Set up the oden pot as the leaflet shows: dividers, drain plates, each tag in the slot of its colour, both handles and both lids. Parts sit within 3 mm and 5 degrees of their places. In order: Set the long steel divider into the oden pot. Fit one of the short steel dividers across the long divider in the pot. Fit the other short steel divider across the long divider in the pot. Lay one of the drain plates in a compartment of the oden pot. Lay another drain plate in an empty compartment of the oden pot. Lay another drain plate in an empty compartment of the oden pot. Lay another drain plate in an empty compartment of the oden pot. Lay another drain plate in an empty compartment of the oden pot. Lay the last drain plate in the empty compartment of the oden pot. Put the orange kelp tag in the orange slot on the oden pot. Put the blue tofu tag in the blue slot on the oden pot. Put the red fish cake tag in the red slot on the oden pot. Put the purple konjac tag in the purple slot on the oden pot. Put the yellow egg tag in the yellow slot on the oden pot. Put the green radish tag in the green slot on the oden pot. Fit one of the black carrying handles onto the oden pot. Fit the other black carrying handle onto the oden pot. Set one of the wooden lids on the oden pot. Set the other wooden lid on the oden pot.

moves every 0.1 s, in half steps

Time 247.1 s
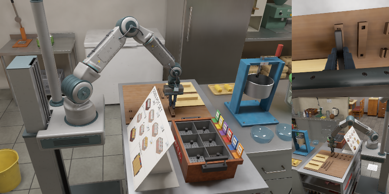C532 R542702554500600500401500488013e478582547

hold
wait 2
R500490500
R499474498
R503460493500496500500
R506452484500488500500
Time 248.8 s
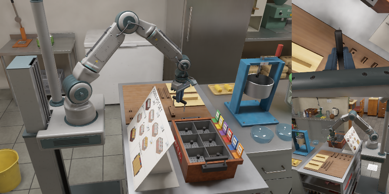C532 R549684536499600500429500429013e479572530

R515484465500462500500
R515484462499462498500
R516484464499462498500
R515486462500462500500
R515486465500462500500
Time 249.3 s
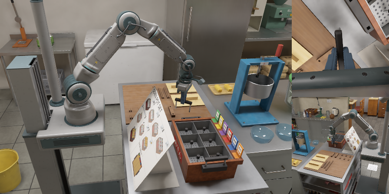C532 R553680527500600500458500409013e481570522

R515486462500464500500
R515486465500462500500
R515486462500462500500
R515488462500462500500
R515488462500464500500
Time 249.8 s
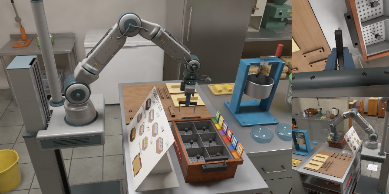C532 R557676517500600500491500400013e483569514

R517488461500464500500
R519488457500466500500
R516496460500474500500
R512504472499486498500
R507508485
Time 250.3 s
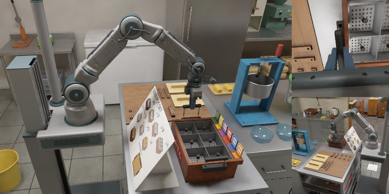C532 R560676508500600500513500401013e485570508

hold
hold
R499500498
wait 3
R500502500
R503506500
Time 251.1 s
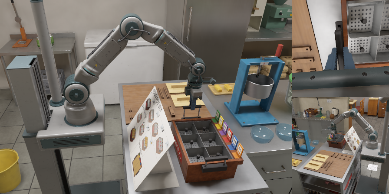C532 R561676508500600500513500401013e485570507

R504510499501502502500
R506510498
R504510499
R501510502
R500512500
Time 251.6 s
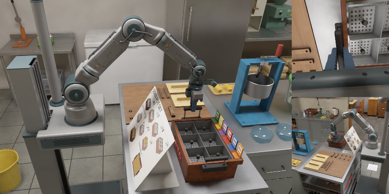C532 R562679508500600500512500401013e487572507

R500512500
R500512500
R500510500
R500510500
R499512498
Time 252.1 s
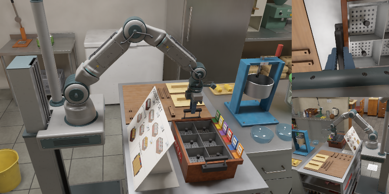C532 R562682508500600500512500401013e489573508

R499512498
R500512500
R500508500
R500504500
R500500500
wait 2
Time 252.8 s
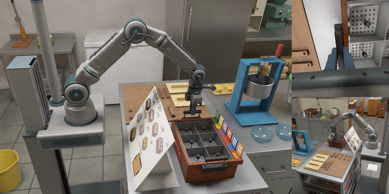C532 R562684508499600500512501401013e489574508

hold
hold
hold
R500500500500500500531
hold
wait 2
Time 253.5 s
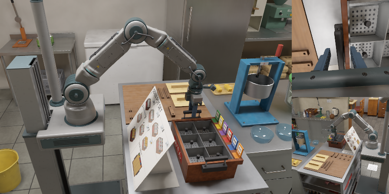C532 R562684508499600500512500401044e489574508

R500488500
R500470500
R499460508
R497462527
R496474554
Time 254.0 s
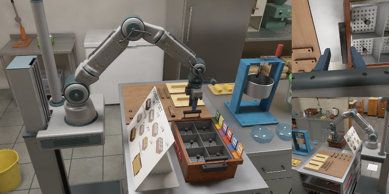C532 R561676511500600500512501401044e486572508

R495490584
R495504604
R494514614
R494518614
R495520611499500498500
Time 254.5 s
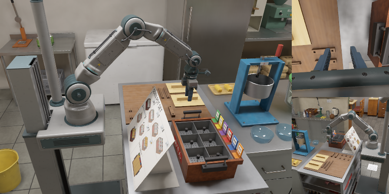C532 R560679539499600500512500401044e486574520

R495522611
R493522612
R493526612
R494528609
R494532607
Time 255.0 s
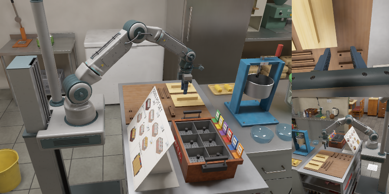C532 R559684565500600499512499401044e488583535

R495536604
R494542589
R497546568
R498542543
R501534522
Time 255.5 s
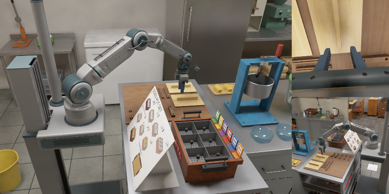C532 R559696586500600499512499401044e490597546

R500522507
hold
R499502498
hold
R500500500
R508504501
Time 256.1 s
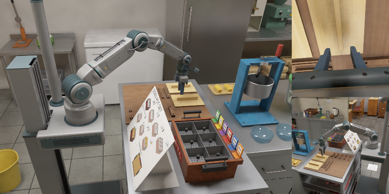C532 R559698586500600500512500401044e490599547

R521510502
R536522502
R545536505
R541544503
R526546502
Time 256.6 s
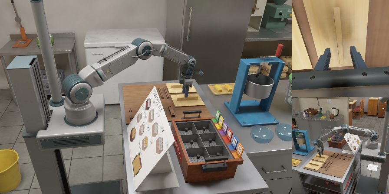C532 R567705587500600499512499401044e496611548

R510540500
R503530500
R500518500
R500506500
R500500500
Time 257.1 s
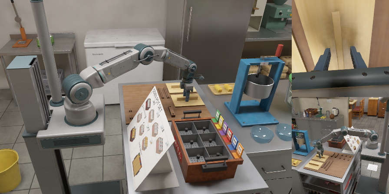C532 R568712587500600499512499401044e498617548

hold
hold
R500500500501500502460
R500500500501500502460
R500500500500500500467
R499500498
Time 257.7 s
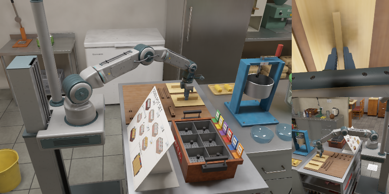C532 R568712587500600500512500401013e498617548

R499488498
R499468498
R500438497
R498412494
R500398486
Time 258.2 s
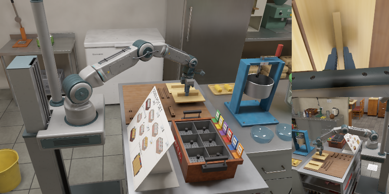C532 R568703587500600500512500401013e496610547

R497400475
R496410463
R495422455
R493434441
R491444431
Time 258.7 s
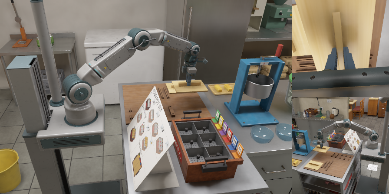C532 R567680579500600500512500401013e492593540

R491456418
R491468411
R491478401
R489488393
R488494386
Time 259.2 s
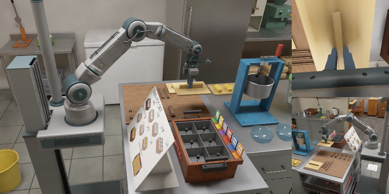C532 R564671553500600500512500401013e487578527

R488498386
R488498386e485468457
R488498386e485472457
R488498386
R490500385
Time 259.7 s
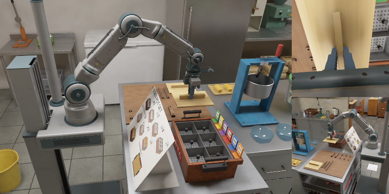C532 R561671523500600500512500401013e483570514

R493498385499500498500
R496498386
R498498386
R500500385
R504500384
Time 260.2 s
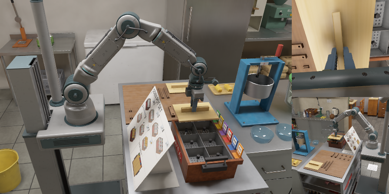C532 R559671494501600500512500401013e483567501

R510498385
R516498386
R520500386
R523506391
R524514395
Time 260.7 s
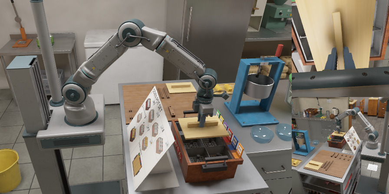C532 R563671464500600500512500401013e488572487

R521526412
R516538435
R510542461
R505534482
R502522496
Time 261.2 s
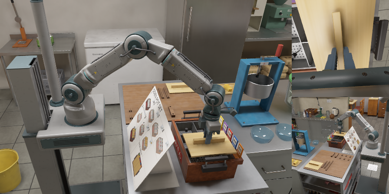C532 R567680449500600500512500401013e494580479

hold
hold
hold
hold
R498502501
R498506501
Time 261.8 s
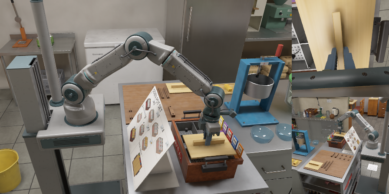C532 R567681449501600500512500401013e494581479

R501510502500500497500
R501512502
R501510502500500497500
R501510502
R500510503500498497500
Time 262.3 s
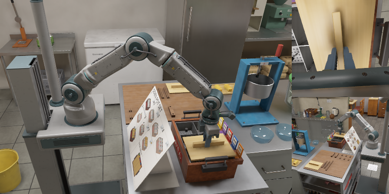C532 R567685449502600500512500401013e494582479

R500512503
R500510500
R497506500
R492502499
R492502499500502503500
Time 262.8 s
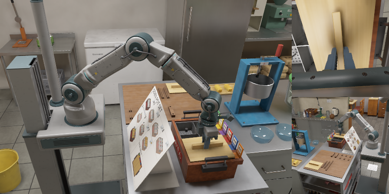C532 R566687449503600500513500401013e494582478

R497506500500502507500
R500512500
R500512497
R502506496
hold
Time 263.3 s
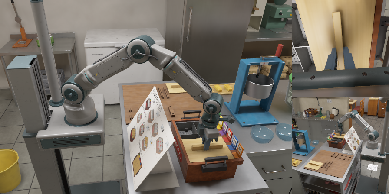C532 R566689449500600501512501401013e496584478

R502504499
hold
hold
R500500500
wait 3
R500500500500500500531
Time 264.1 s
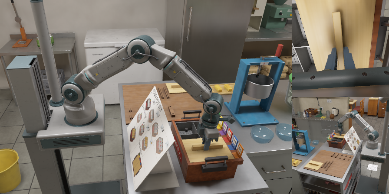C532 R566689449500600500512500401018e496584478

hold
hold
hold
R500494500
R500476500
R501458504
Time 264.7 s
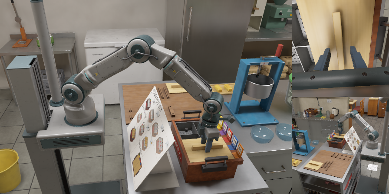C532 R566687449500600501512501401044e496583478

R498448518
R497450541
R497458573500500497500
R497470597499498496500
R498482612501500494500
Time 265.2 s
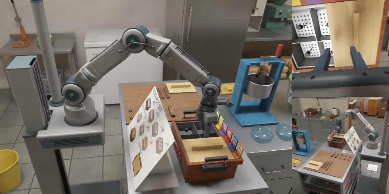C532 R566675463502600500512500401044e490575486

R496492616503500493500
R497498617501500492500
R497500617501500492500
R497502617501500492500
R498504616501500492500
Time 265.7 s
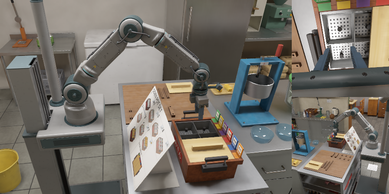C532 R566675493509600501512500401044e485570500

R498504616501500492500
R497502617501500492500
R497502617501500492500
R497502617501500492500
R498504616501500492500
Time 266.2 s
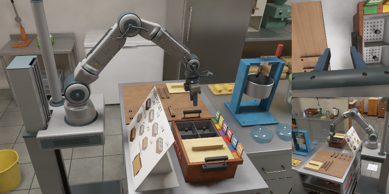C532 R565675520516599502512500401044e482569514

R498504616501500492500
R497502617501500492500
R497502617501500492500
R496502616501500492500
R496502616501500492500
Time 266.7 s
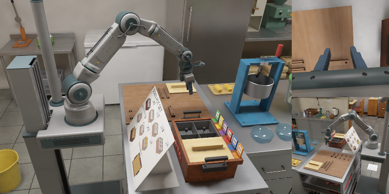C532 R565676554524597502512500401044e480572529

R497502617501500492500
R497502617501500492500
R498504616501500492500
R496504616501500492500
R497502617501500492500
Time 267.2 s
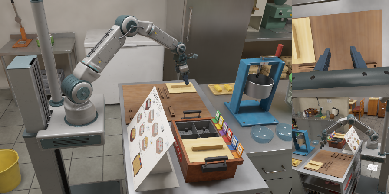C532 R565677581530595503512499401044e477580545

R497502617501498492500
R497508614501498492500
R498516612501500492500
R497524607501500492500
R496532598501500492500
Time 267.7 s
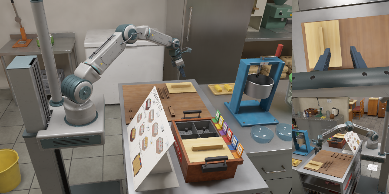C532 R564680614537593504512499401044e476596561

R499544582503500493500
R500552563
R501560543500500497500
R500558527
R499546513
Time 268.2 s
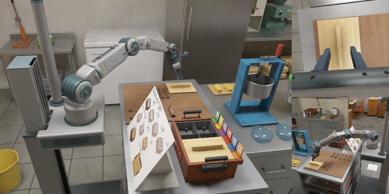C532 R564694629540591504512499401044e478616569

R500530503
R502514499
hold
hold
hold
hold
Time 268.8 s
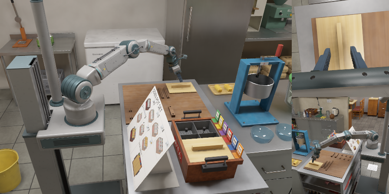C532 R564698630541591504512499401044e478619570

R500518500
R503538500
R503556500
R503556500
R502544499
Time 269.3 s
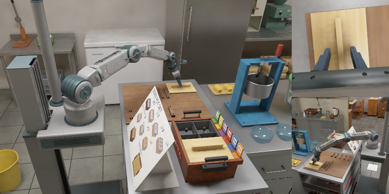C532 R565709630540591504512499401044e480625570

R502530499
R499516498
hold
hold
hold
hold
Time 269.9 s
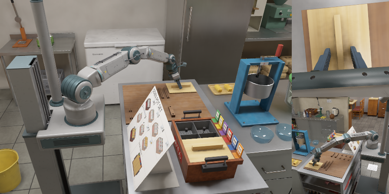C532 R565712629541591504512499401044e480628571

R500500500500500500460
R500500500500500500460
R500500500500500500473
hold
R500496500
R500478500
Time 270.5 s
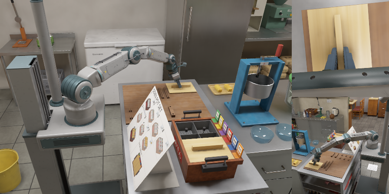C532 R565712630541591504512499401013e480628571

R500454500
R499424498
R499404496
R502394489
R504398478
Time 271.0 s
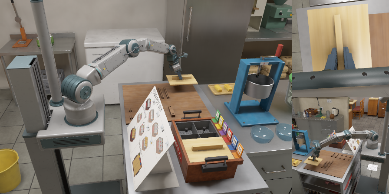C532 R565693629541591504512499401013e478615569

R507406468
R508416460
R509430450e487434475
R511440439
R514452426
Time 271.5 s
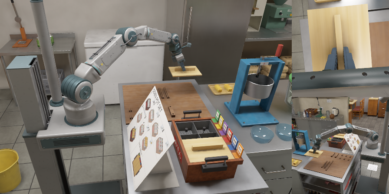C532 R567672618541591504512499401013e475597562

R517462417
R519474406
R519482399
R522490392
R522496389
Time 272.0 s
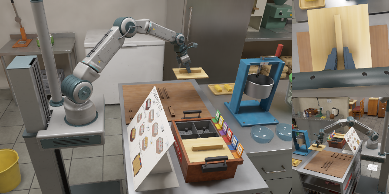C532 R572666593541591505512499401013e475582549

R522500389
R522498389
R522498389
R522498389
R521500387
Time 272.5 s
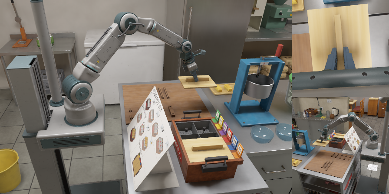C532 R577666564541591504512499401013e478574534

R517498388
R514498388
R508498387
R501498387
R497498387
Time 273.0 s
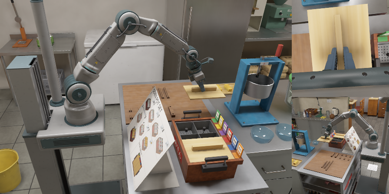C532 R580666535540591505512500401013e480568518

R488498389499500498500
R481500389
R470498391
R464500393
R458508398
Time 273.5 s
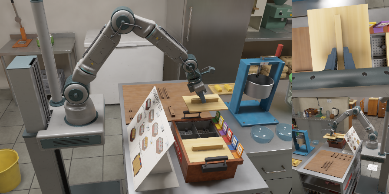C532 R573666506541591504512499401013e476562502

R458516405
R461528417
R469538431
R480550451
R488554469
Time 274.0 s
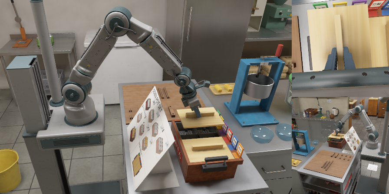C532 R564674487541591504512499401013e474561489

R494546487
R497532495
R498516501
hold
hold
